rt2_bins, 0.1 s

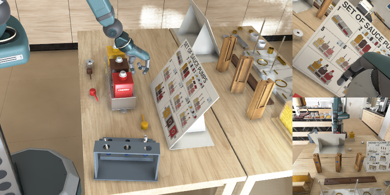R 551 -220 980, -1 1 -100, 90 -44 -1, 16, tips 15 25 125, 15 69 126, 7 44 74. Base. Camera 23 -1144 1723, 41 65 -64, 88 -48 7

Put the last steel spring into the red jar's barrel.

0 126 110 123 128 128 120 211 128 128 128 128 128 128 128 128 128 128 128 128
